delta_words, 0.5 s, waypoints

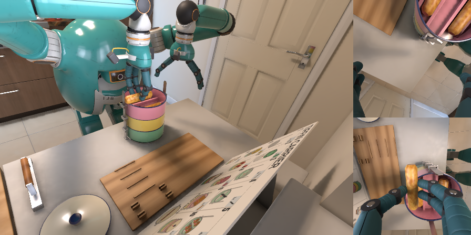R -81 277 499, 2 100 -2, -65 3 76, 17, tips 0 -17 145, 12 17 146, -12 17 146. L 43 299 671, 0 100 -1, -94 0 34, 126, tips 0 91 135, 12 -90 136, -12 -91 136. Camera 1283, 7 57 82, 99 -12 0

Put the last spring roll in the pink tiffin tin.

R right 9 down 8 away 74 tipaway 0 close 15t500507497i500495498m500495498 Lt500500500i500499499m500500500
